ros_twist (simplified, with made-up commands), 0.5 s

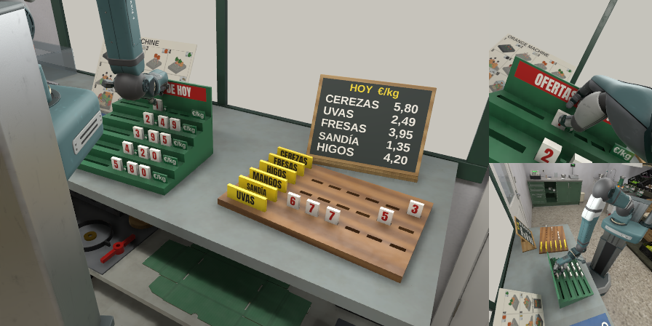R 646 -76 170, 58 10 -81, 77 -40 50, 10, tips 15 29 124, 15 65 125, 7 44 70. Base. Camera -441 -326 567, 87 -1 -49, 0 -100 2

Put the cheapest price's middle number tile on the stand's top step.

twist: {linear: {x: -0.075, y: -0.127, z: 0.145}, angular: {x: -0.18, y: 0.14, z: -0.15}}
gripper: {position: 0.010}
thumb: {thumb_x: 0.000, thumb_y: 0.000, thumb_z: 0.000}
index: {index_x: 0.000, index_y: 0.000, index_z: 0.000}
middle: {middle_x: 0.000, middle_y: -0.001, middle_z: 0.007}
cmd_vel: {linear: {x: 0.000, y: 0.000}, angular: {z: 0.000}}
